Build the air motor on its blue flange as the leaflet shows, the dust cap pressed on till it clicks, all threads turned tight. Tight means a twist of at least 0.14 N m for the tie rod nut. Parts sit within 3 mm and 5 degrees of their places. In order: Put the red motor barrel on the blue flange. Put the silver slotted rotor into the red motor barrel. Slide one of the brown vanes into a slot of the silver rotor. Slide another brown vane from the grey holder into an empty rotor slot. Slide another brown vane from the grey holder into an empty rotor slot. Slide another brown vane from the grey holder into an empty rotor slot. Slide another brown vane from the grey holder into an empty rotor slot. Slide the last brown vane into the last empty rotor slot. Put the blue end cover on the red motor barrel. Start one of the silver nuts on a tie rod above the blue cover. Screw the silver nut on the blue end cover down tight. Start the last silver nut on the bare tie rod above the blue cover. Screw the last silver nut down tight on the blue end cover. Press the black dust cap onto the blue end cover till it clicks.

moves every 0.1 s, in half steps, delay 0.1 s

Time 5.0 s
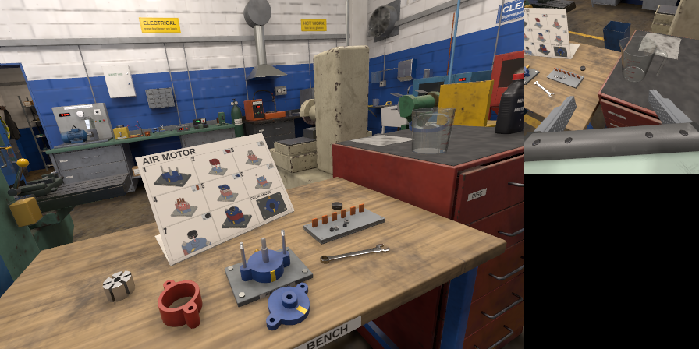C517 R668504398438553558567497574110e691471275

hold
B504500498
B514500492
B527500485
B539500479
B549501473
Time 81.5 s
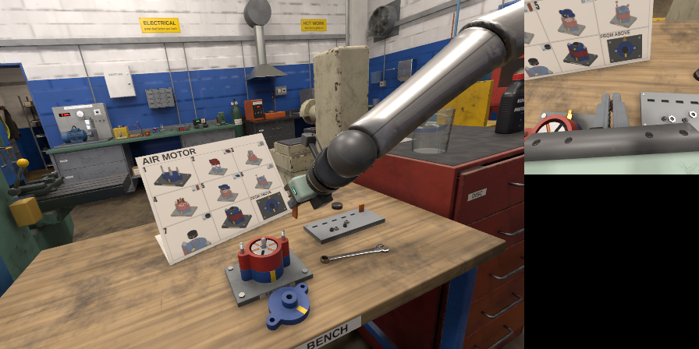C517 R509562385471567568592501539004e607482348

R441484449487562495500
R446484449485558496500
R454494456488548499500
R465504466491538500500
R480516481494524501500
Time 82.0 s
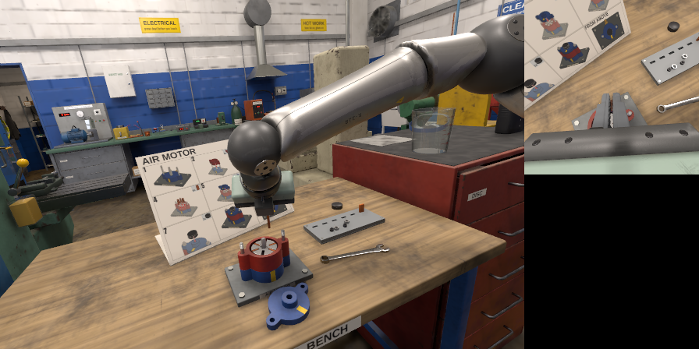C517 R496560372506576565600500490004e580497343

R489524492498510501500
R497524499
R498520501
R500510500
hold
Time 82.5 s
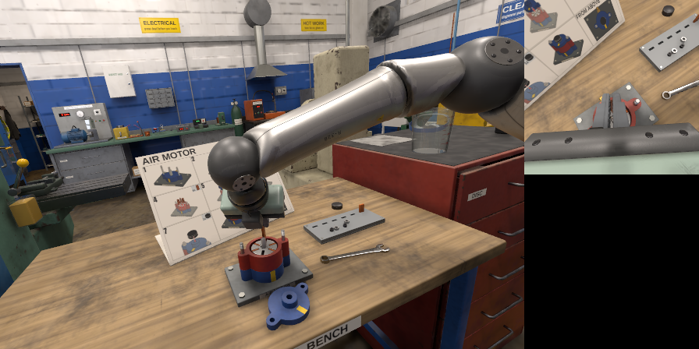C517 R494565371509576564599500486004e577500342

hold
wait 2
R503502501
R503504501
R500508500
R500512500
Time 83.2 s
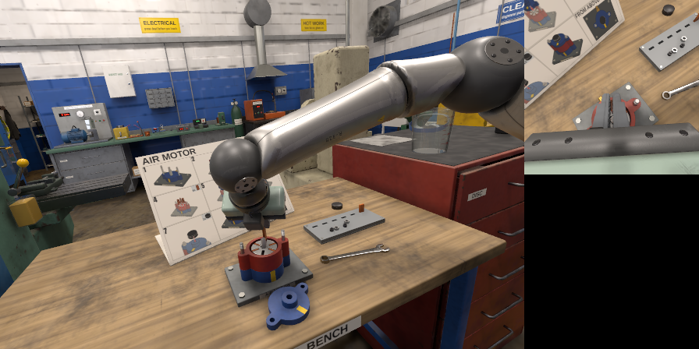C517 R495566371509576564599500486004e577500343

R500512500
R500510500
R500512500
R500512500
R500512500
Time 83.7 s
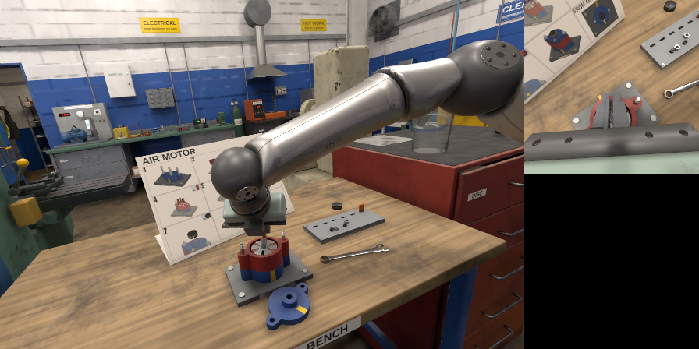C517 R495570371509576564599500486004e576501343

R500512500
R500512500
R500510500
R500510500
R500508500
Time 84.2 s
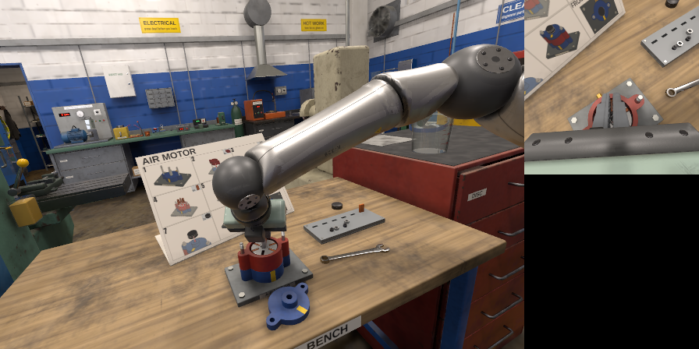C517 R495573371509576564599500486004e576502343

R500504500
hold
hold
R500500500497500499510
hold
R500500500500500500500
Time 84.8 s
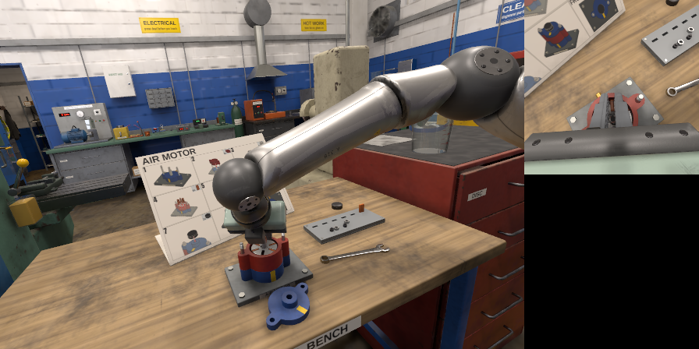C517 R495573371509577563599500486014e576503344

hold
R501494497
R499484494e503498501
R502474490
R509468491502504499500
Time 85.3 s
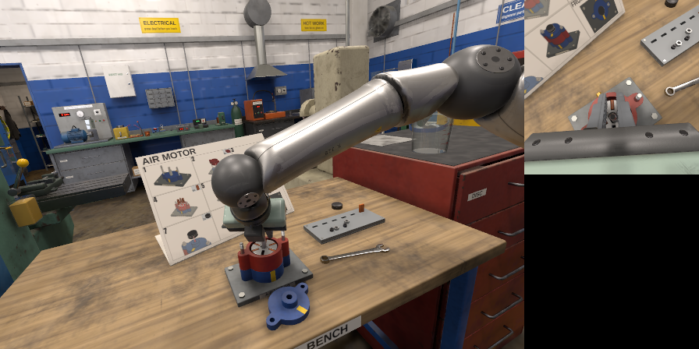C517 R495569369509577564599500486014e576502343

R524466504503512501500
R543472524504520500500
R564482544505528497503
R579490557507532496500
R588494566509536496500e532488524
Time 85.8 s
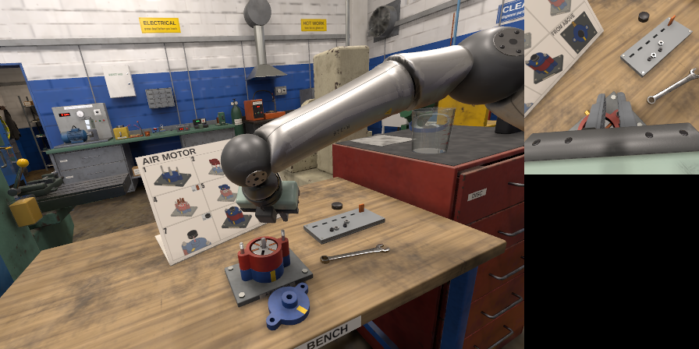C517 R508564377523573564594500466017e582496345

R591496567509538496500e531494527
R589500568507538496500
R588498566506536495500
R587498564507536492503
R587500564507538492500
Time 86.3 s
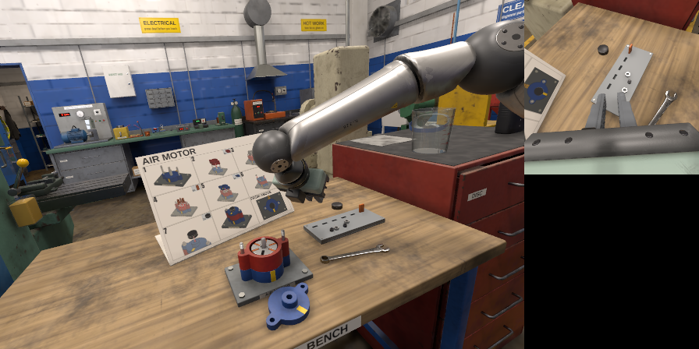C517 R536563398550566555574500433020e590495351

R587502564506538495500e524508531
R586506562505536493500e523512533
R582516558505534493500e517518534
R577530553505532493500
R571544550504530494500
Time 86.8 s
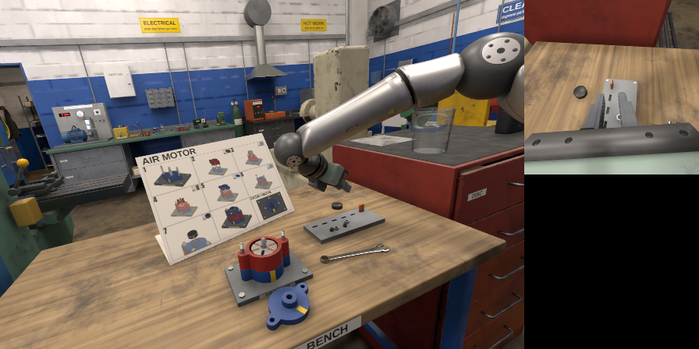C517 R556567412568561540551500414020e595499360

R559552542504526494500
R542548531502518495500e493528517
R527536518501512497500e489518505
R511520508
R504510503
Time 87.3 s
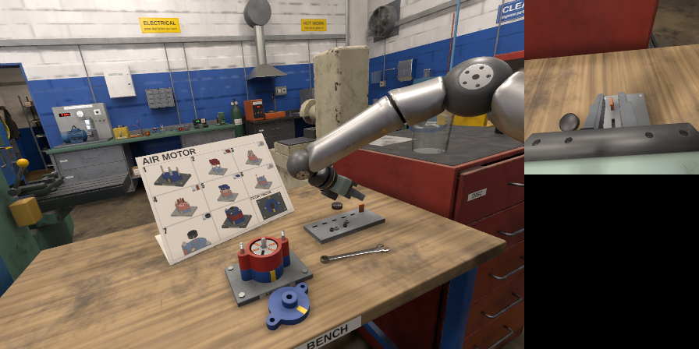C517 R567578420576558529536500407020e594505365

hold
hold
hold
R504508503
R509516505
R514522506
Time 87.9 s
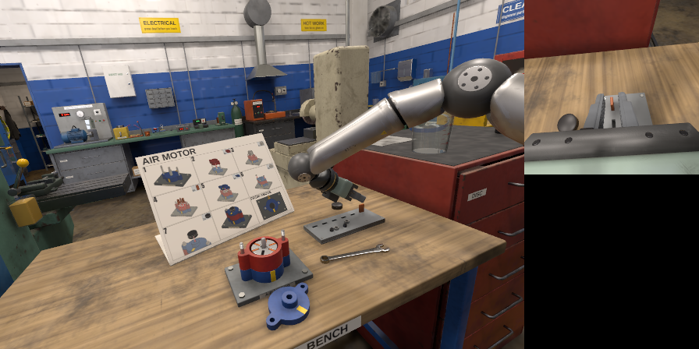C517 R568580421576558530536500407020e595506365

R514524506
R512522507
R509514505
R505506502
hold
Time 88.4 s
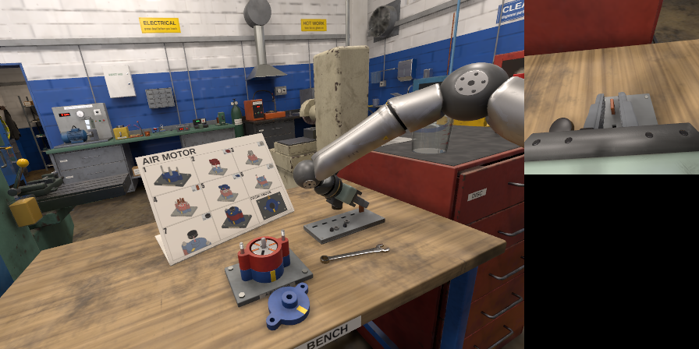C517 R571584422576558530536500407020e596507367

hold
R500500500500500500480
hold
hold
hold
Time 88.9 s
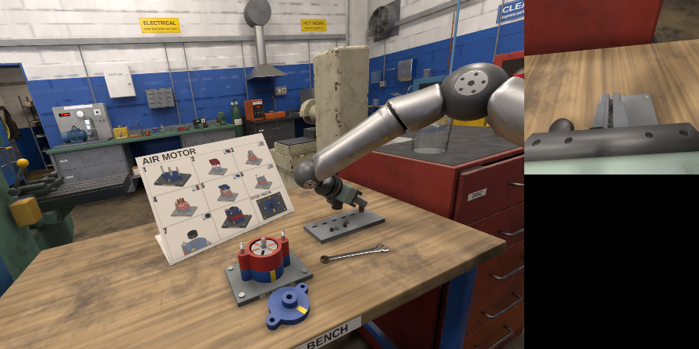C517 R571584422576558530536500407004e596507367

R499494498
R499486498
R496472497500498500500
R489458492500496500500
R478446482500492500500
R467436474499486498500
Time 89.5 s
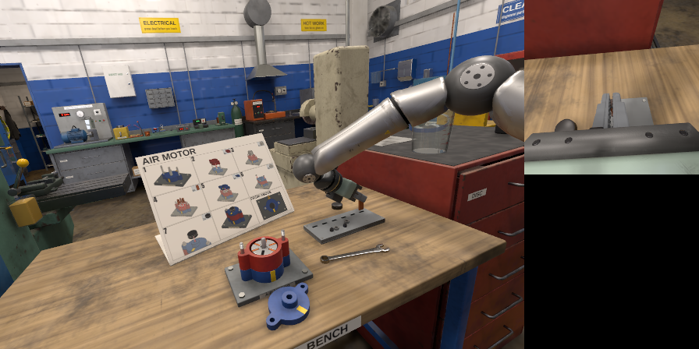C517 R569577420575558532539500408004e596502363

R457430467500482500500
R450428462500480500500e498464465
R448436457500480500500e496470469
R441452453500478500500
R432468448502474499500
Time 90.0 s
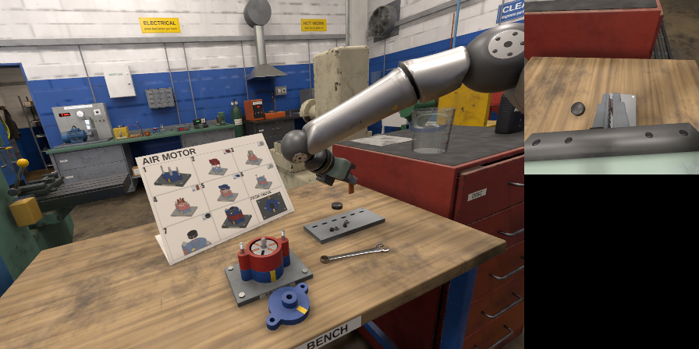C517 R556559410568558544555500416004e595493353

R426484445502470499500
R424494439500470500500
R423498438500470500500
R421500439500468500500e474504475
R421500439500468500500e473506477
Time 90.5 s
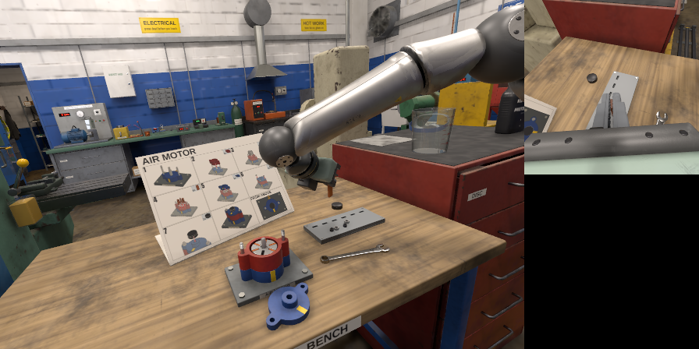C517 R533555392551557564578500437004e588491344

R421500439498470501500e472506474
R420500437498470501500e471508472
R420502437500468500500e468510471
R420502437500468500500e468512471
R420504437500468500500e468514471
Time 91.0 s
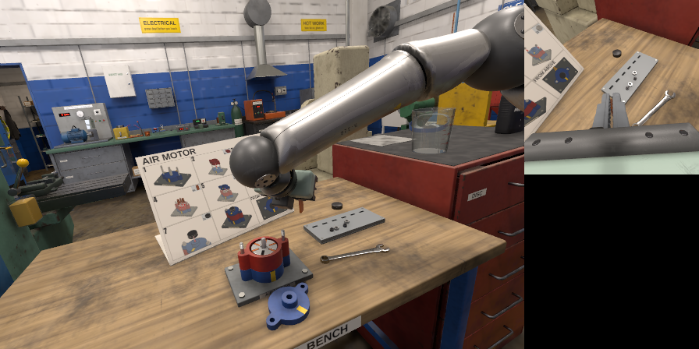C517 R511556375530558576593500463004e579494337

R421508439500470500500e468516471
R429512446501472502500e470518475
R443518457501478502500e475518481
R463524469500486500500
R480530483500492500500
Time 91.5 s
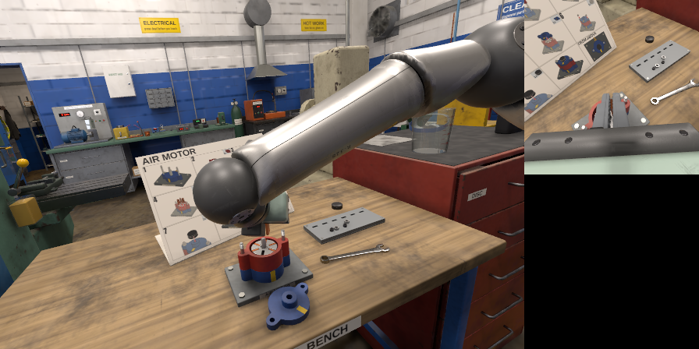C517 R494560361513558581599500484004e571499330

R493528495
R499522498
R500514500
R501506502
hold
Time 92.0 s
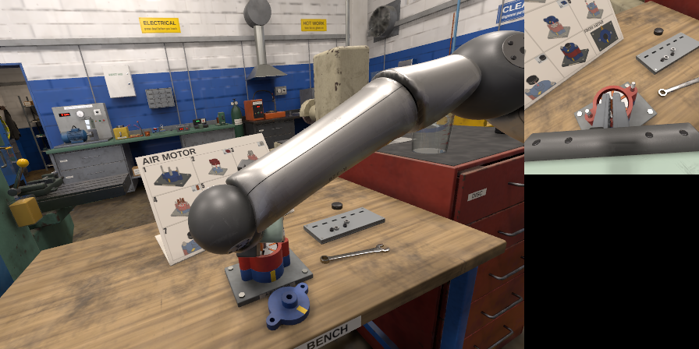C517 R493565360511557581599500486004e570501331

hold
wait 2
R502502499
R502504499
R500508500
R500510500
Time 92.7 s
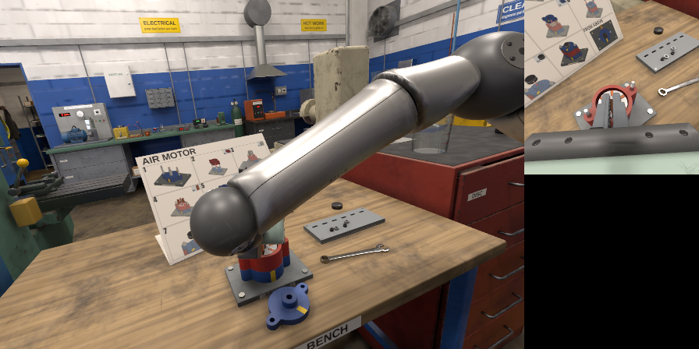C517 R493566360511557581599500486004e570501331

R500512500
R500512500
R500512500
R500512500
R500512500
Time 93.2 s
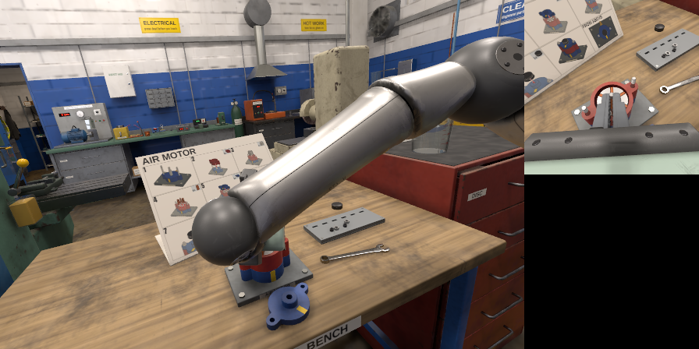C517 R493569360512557581599500486004e569502331

R500512500
R500510500
R500510500
R500512500
R500510500
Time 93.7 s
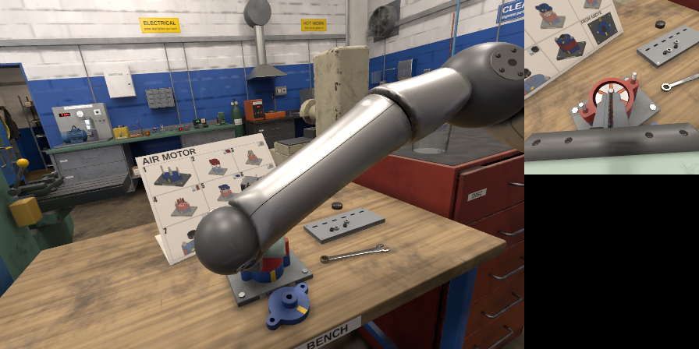C517 R493572360511557581599500486004e568504331

R500506500
hold
hold
R500500500500500500510
hold
